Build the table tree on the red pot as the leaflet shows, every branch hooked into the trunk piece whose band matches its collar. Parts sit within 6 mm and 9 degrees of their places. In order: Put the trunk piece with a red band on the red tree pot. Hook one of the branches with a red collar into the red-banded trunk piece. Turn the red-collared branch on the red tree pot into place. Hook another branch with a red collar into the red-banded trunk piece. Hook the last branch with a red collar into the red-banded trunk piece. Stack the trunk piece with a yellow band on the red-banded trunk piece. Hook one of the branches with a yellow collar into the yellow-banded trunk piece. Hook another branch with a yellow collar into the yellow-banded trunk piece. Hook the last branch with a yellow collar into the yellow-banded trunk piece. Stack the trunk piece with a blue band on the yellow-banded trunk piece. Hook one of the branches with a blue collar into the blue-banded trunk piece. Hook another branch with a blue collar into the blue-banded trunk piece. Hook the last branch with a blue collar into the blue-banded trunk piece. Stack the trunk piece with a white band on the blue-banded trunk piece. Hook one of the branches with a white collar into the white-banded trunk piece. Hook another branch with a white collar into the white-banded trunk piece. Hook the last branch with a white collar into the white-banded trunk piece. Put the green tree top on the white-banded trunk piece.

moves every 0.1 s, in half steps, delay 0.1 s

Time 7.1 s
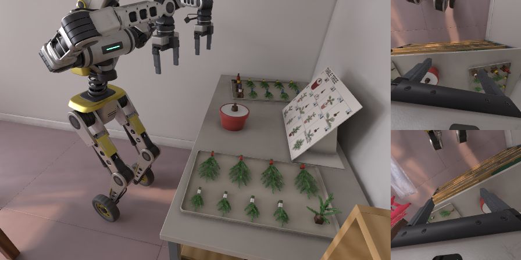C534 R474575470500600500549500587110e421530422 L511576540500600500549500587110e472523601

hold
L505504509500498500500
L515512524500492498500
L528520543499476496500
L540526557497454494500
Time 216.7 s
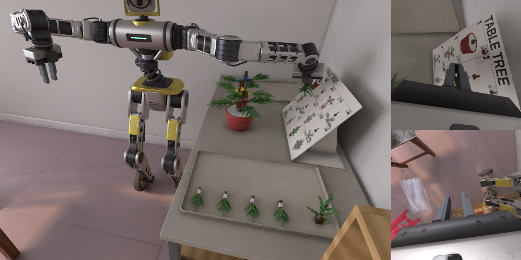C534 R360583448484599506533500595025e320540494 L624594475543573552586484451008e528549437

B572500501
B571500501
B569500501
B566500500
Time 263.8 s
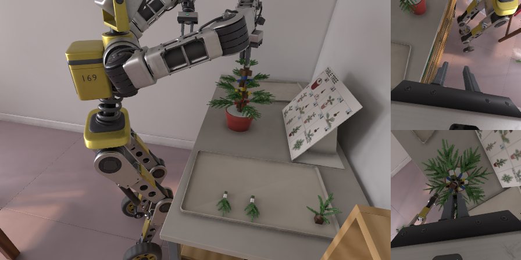C534 R551571475509598515583500445008e523528400 L489568581494587451401499511036e475513539

R500502500502500498500
R502506502505498495500
R504510501507498495500
R502510500
R500510500
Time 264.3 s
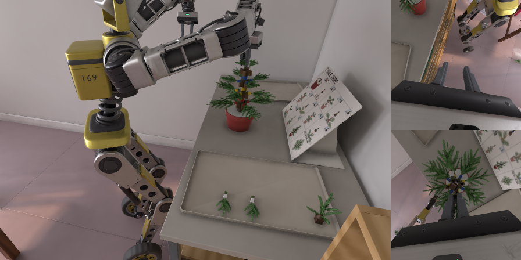C534 R552573476512598518584500446008e524530397 L489568581494587451401499511036e475513539

R500510500
R500512500
R500512500
R500512500
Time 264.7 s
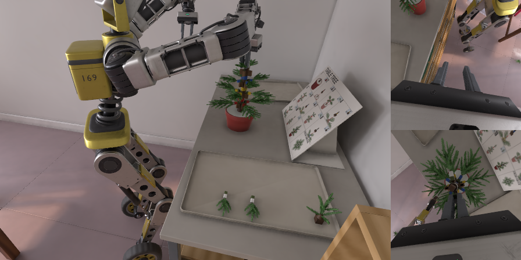C534 R552575476512598519584500446008e524531397 L489568581494587451401499511036e475513539

R500512498
R500512498
R500512500
R500508500
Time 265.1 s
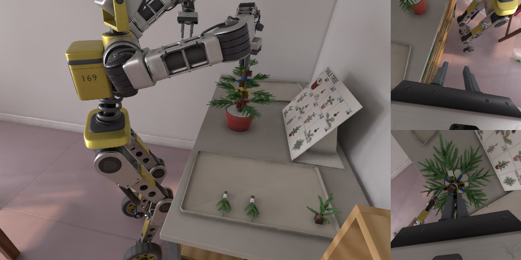C534 R552577475512598518584500446008e524532396 L489568581494587451401499511036e475513539

R500504500
hold
hold
R500500500500500500517
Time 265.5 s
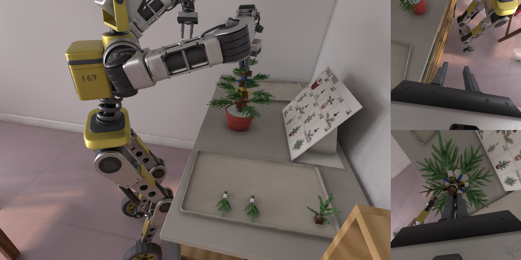C534 R552578475512598518584500446008e525532396 L489568581494587451401499511036e475513539

hold
hold
hold
hold
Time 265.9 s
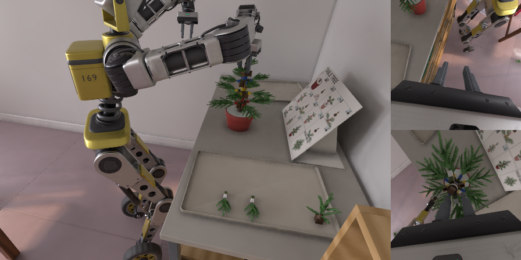C534 R552578475512598518584500446025e525532396 L489568581494587451401499511036e475513539

hold
R498480498
R495458493500504500500e491474495
R493438479502514502500e488466483
R493434463505526505500e486470468
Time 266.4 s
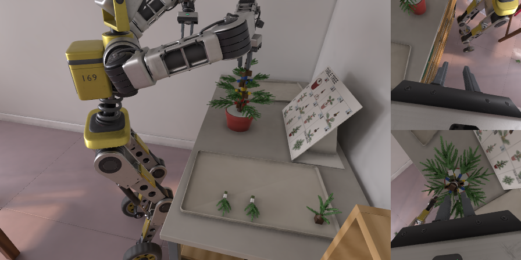C534 R551570473513597518581500442025e523528395 L489568581494587450401499511036e475513539

R495450444509544511500e485480447
R495470432512558515500
R497488432512566519500
R498500440512570519500
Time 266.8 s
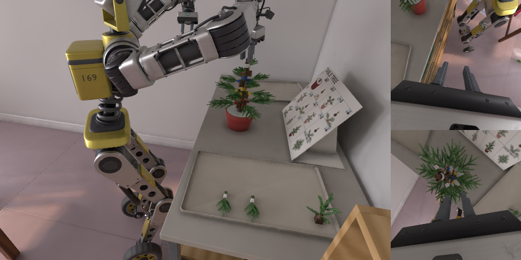C534 R550563460511597522552513415025e520526382 L489568581494587450401499511036e475513539

R499508446512570519500e483506442
R497512446513570521500e481506444
R497514446511570523500e481512446
R499518448511570523500e481514448
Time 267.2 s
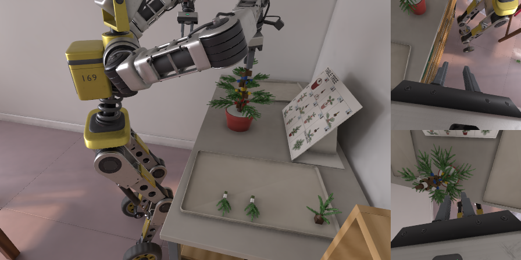C534 R549565450510596526507525403025e517527372 L489568581494587450401499511036e475513539

R500520450511568523500e480516450
R499520448511568523500e476516451
R499520448511570523500
R500520450511570523500
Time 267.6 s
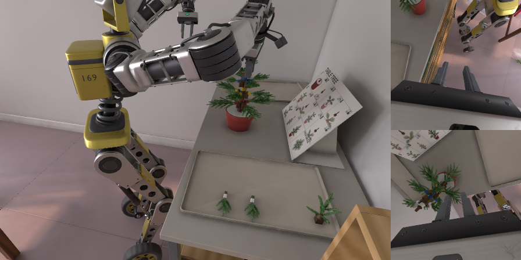C534 R549569437508595530448530420025e510532358 L489568581494587450401499511036e475513539

R499520448509568525500
R499520448509568527500
R500520450509568527500e471516461
R500522450509568527500e469516464
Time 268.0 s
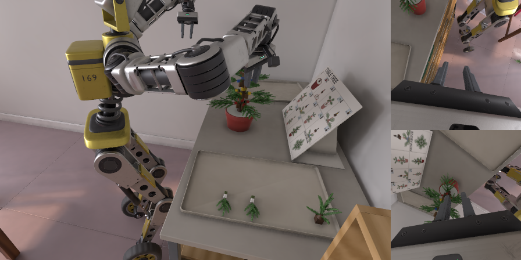C534 R548573427507594533414523454025e506536351 L489568581494587450401499511036e475513539

R500520450509568527500e469520466
R499520448508566529500e470522468
R497520448508566529500
R499522448508568529500
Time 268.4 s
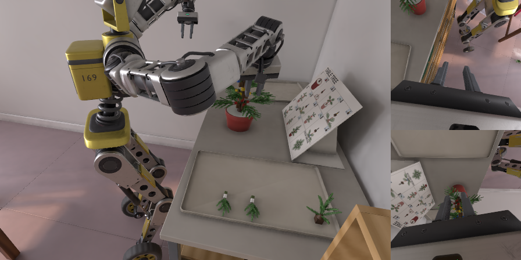C534 R548578415505593537400502509025e497541342 L489568581494587450401499511036e475513539

R500522450508566529500
R500522450508566531500
R499520448508566531500
R499520448506566531500
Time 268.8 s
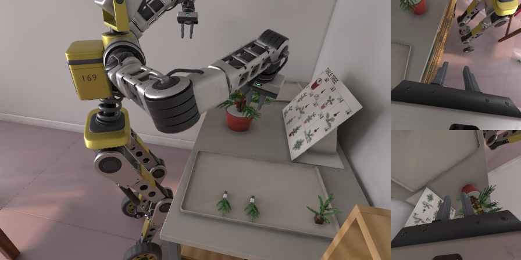C534 R548582405504591541416481550025e492545338 L489568581494587450401499511036e475513539

R499520448506566533500
R500520450506564533500
R500520450506564533500
R500520450507564535500
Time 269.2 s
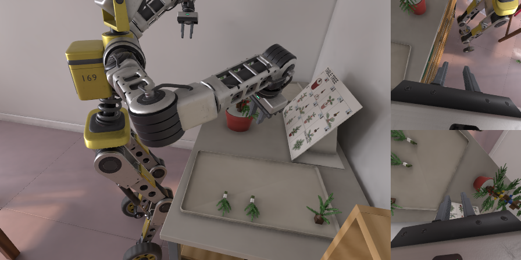C534 R547587392502590544462460583025e484551333 L489568581494587450401499511036e475513539

R497522448507564535500
R500522450505564536500
R500524450505564536500
R500526452505564538500
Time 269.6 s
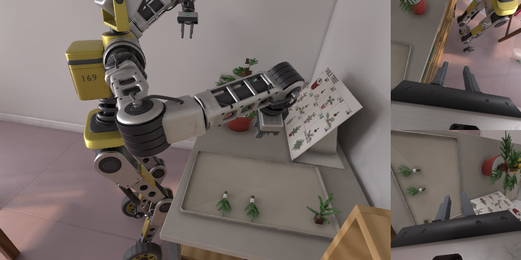C534 R547592381501588548516453587025e479554331 L489568581494587450401499511036e475513539

R498528454505562538500
R498530454505562538500
R500534456503562538500
R501536458503562540500
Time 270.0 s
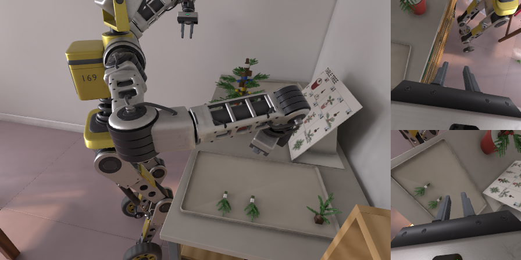C534 R547599371499586551566462565025e476555330 L489568581494587450401499511036e475513539

R499540462503562540500
R497542464503562540500
R498546468503560540500
R500554472503560542500
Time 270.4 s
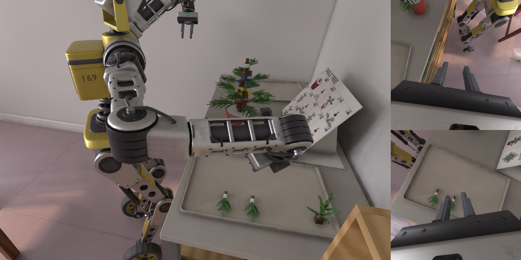C534 R546608363498584554596486526025e475556330 L489568581494587451401499511036e475513539

R501570476501558542500
R499584478501554538500
R498588488501538526500
R499582496500520514500
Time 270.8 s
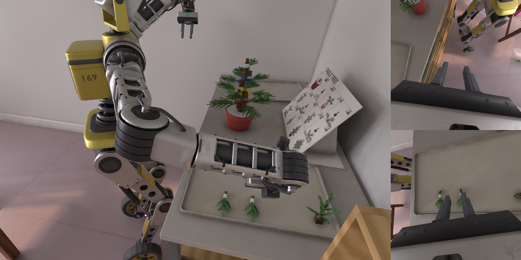C534 R546625359496582557598513488025e480556331 L489568581494587451401499511036e475513539

R500564502499508506500
R501542504
R500520502
R500506500
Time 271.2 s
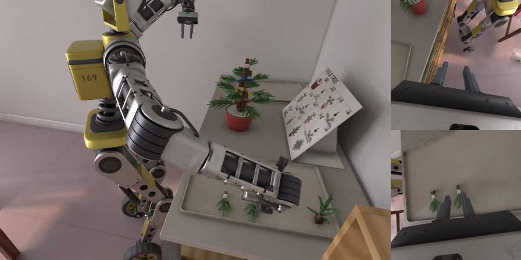C534 R546635360496582557598516485025e484557333 L489568581494587451401499511036e475513539

hold
hold
R503512510500502500500
R508524519500504502500
R507532523
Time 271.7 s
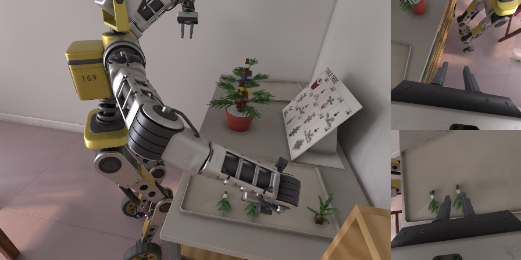C534 R546637361496582557597516484025e486557334 L489568581494587451401499511036e475513539

R505534524500502502500
R502528518
R502518512
R499508506
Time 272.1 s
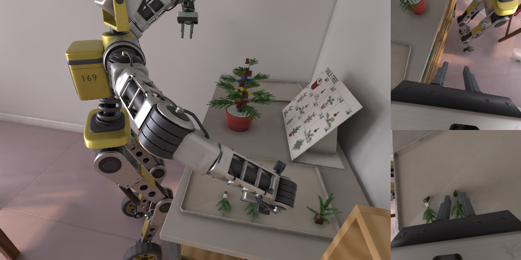C534 R547643365496582557597517483025e489559336 L489568581494587451401499511036e475513539

hold
R500500500
R500500500500500500475
hold
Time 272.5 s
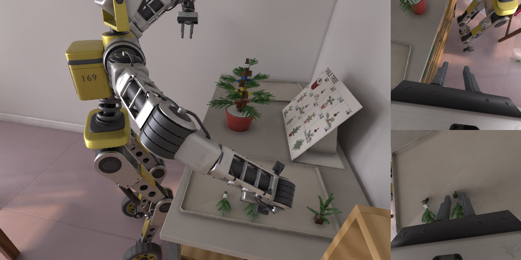C534 R547644366496582557597517483025e489559336 L489568581494587451401499511036e475513539

hold
hold
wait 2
R500480500
R501458504
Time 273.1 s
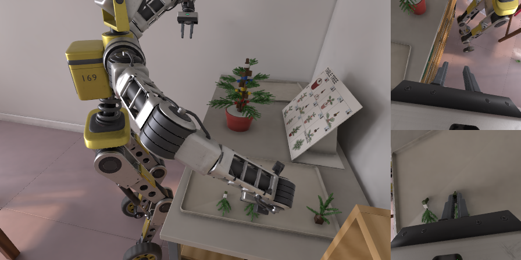C534 R547643366496582557597517483008e488558335 L489568581494587451401499511036e475513539

R503436524498496496500
R506424546495490495500
R508420565493484491500
R508422578490478487500
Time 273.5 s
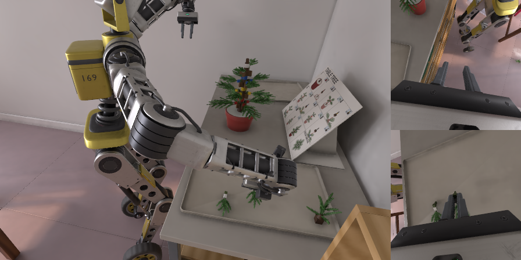C534 R548629372496584555598513487008e484556333 L489568581494587451401499511036e475513539

R509428588488472483500
R510432592486470484500
R510436595486470484500
R512438595486470486500
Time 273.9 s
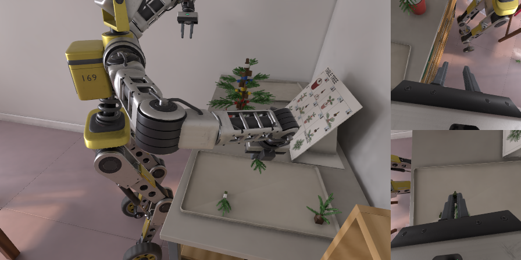C534 R551613391496589545600501507008e490553336 L489568581494587451401499511036e475513539

R510438595486468488500e562466545
R510438595486468488500e565460552
R512438595486468488500
R510440595487468490500
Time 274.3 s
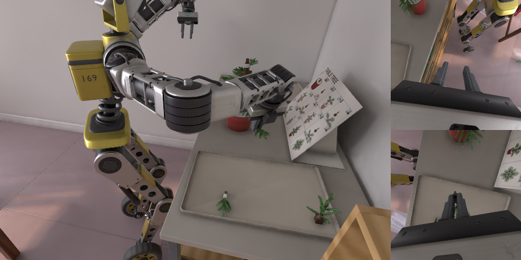C534 R553600412496594534595494530008e504546347 L489568581494587451401499511036e475513539

R510438595487468490500
R510438595487468490500
R512438595487468492500
R512438595487466492500e544454605
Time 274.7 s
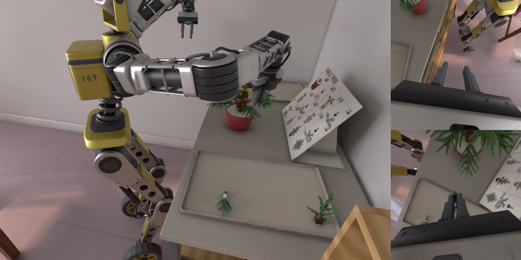C534 R556587433496597522584492553008e517537365 L489568581494587451401499511036e475513539

R510438595485466494500e532452613
R510440595485466494500e523456620
R510442597487468496500
R510444597487470496500
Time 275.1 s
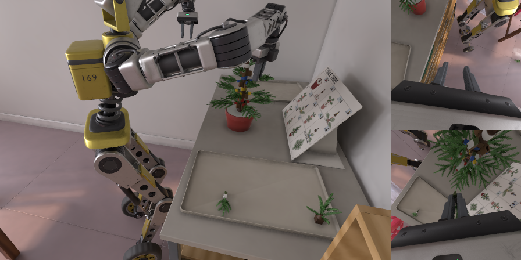C534 R559573453495599510568495573008e522528391 L489568581494587451401499511036e475513539

R510456594490476497500
R509470584494484499500
R504496564498492498500
R502516544
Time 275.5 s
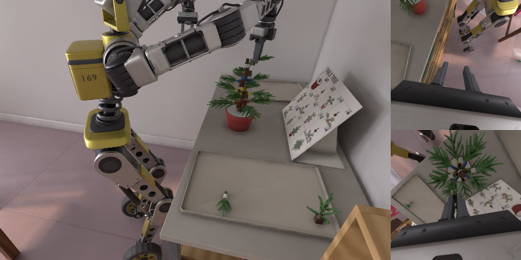C534 R561565472495600503555500583008e521526415 L489568581494587451401499511036e475513539

R501528524
R499530508
R500520500
hold
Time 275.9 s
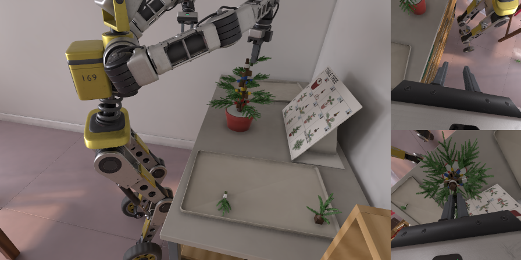C534 R561570477496600503555500583008e522529417 L489568581494587451401499511036e475513539

hold
hold
R498502500
R498506500
R498510500
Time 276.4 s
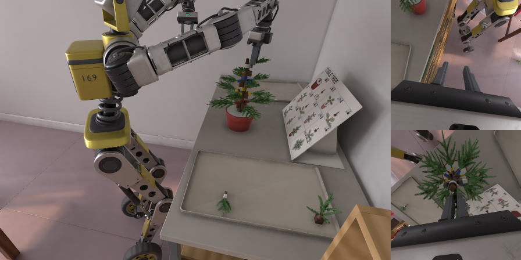C534 R561571477496600503555499583008e522529417 L489568581494587451401499511036e475513539

R498510498498500502500
R498510498e498496498
R498510500e500496498
R500510500
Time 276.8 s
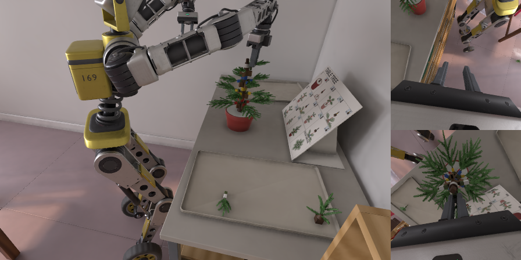C534 R560573477495600502555501583008e522529417 L489568581494587451401499511036e475512539

R500512500
R500512500
R500510500
R500510500
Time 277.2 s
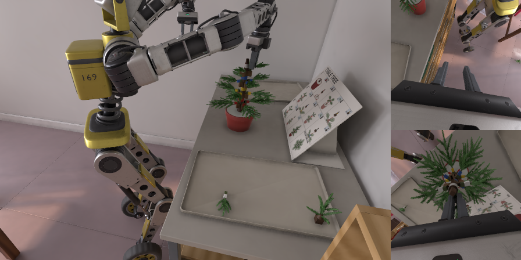C534 R560576477495600503555501583008e523530416 L489568581494587450401499511036e475512539

R500510500
R500510500
R500510500
R500508500
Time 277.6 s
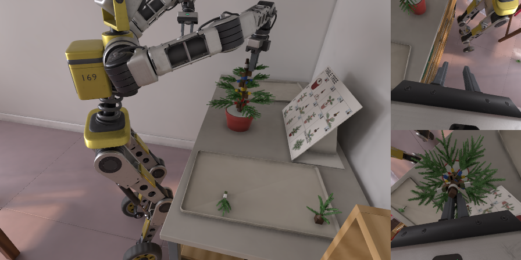C534 R560578477495600503555500583008e523531415 L489568581494587451401499511036e475512539

hold
R500504500
hold
hold
R500500500
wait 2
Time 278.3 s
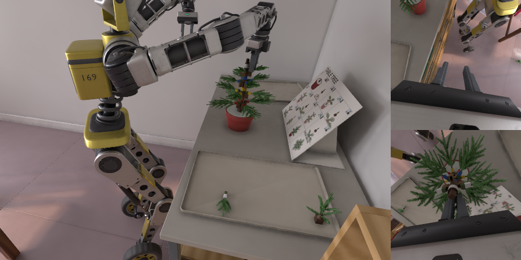C534 R560578477495600503555501583008e523531415 L489568581494587451401499511036e475512539

hold
R500500500500500500517
hold
hold
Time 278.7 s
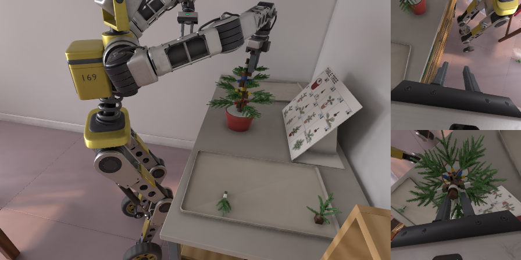C534 R560578477495600503555501583025e523531415 L489568581494587451401499511036e475512539

hold
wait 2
R502482500
R501464496
R496458480
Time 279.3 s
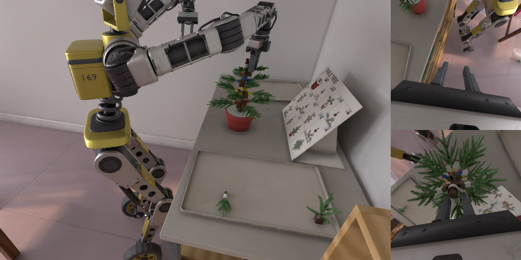C534 R560576476495600503555501583025e522530416 L489568581494587451401499511036e475512539

R491468459502504500500
R486490433506510499500
R479514412510518501500e504496372
R471532401514526502500e496510355
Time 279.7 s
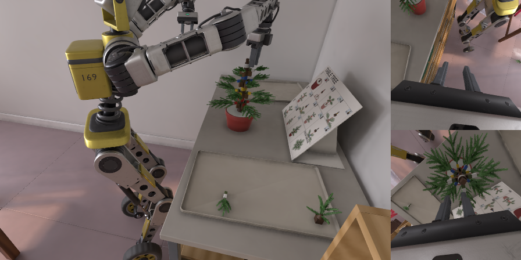C534 R558571466496600506559498581025e523528397 L489568581494587450401499511036e475512539

R469544397517532504500
R469550397517532506500
R469554399517534508500
R469554399519534508500
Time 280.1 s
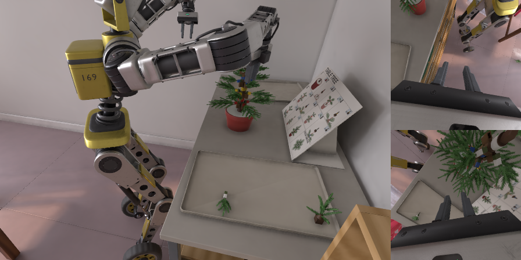C534 R551581444497598519576490564025e517535367 L489568581494587450401499511036e475512539

R469554397519534510500
R471552397518532512500
R471552399518532512500
R471552399518532512500
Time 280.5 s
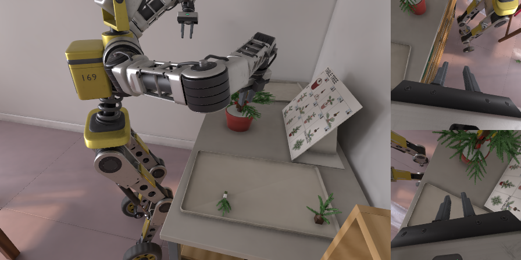C534 R544592422497594534590488541025e500547343 L489568581494587450401499511036e475512539

R471552397518532514500
R471554397518532516500
R471554399518530516500
R471552399518530516500
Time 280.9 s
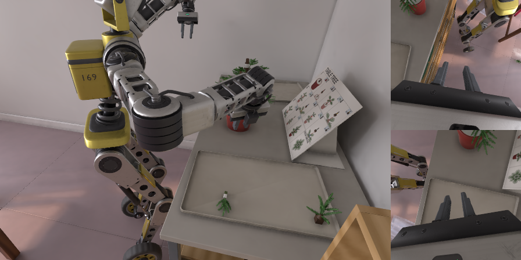C534 R537604400497588548598494517025e477555330 L489568581494587450401499511036e475512539

R471552399518530518500e413522479
R471554399519528520500e426524485
R471556401518526518500e442514491
R472562407514522516500e459504495
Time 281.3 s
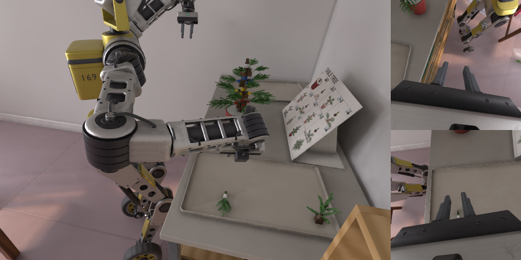C534 R530615378498579561600506495025e461559327 L489568581494587450401499511036e475513539

R473564415510516513500e482504498
R480564440505508509500e496502501
R486562468502504504500
R495550493
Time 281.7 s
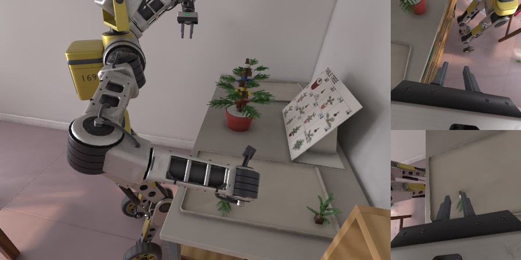C534 R525629363499574567598515485025e460559327 L489568581494587451401499511036e475512539

R499538504
R501520506
hold
hold
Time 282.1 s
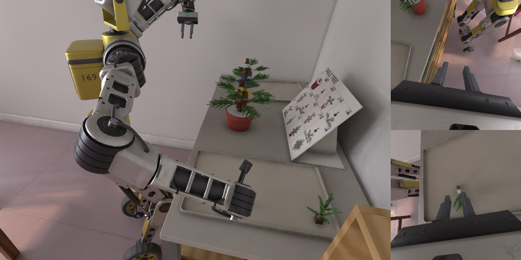C534 R525636363499574567598515485025e462559327 L489568581494587451401499511036e475512539

hold
R503510512498504502500
R509520521498506502500
R509526527500506502500
R508528529500506502500e533490504
